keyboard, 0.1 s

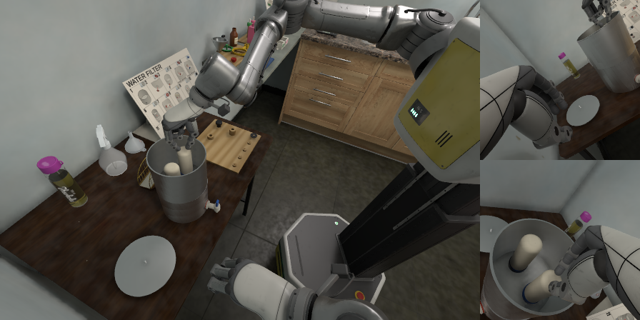R -128 455 461, 1 100 0, -96 1 -27, 4, tips 16 36 134, 17 65 135, 7 47 80, -11 43 71. L 30 487 116, -34 93 16, 84 38 -40, 28, tips 15 -28 134, 25 -73 135, 7 -73 135, -11 -73 131. Base. Camera 710, 6 73 68, 100 -9 0

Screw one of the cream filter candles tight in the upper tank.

R> w1 e13
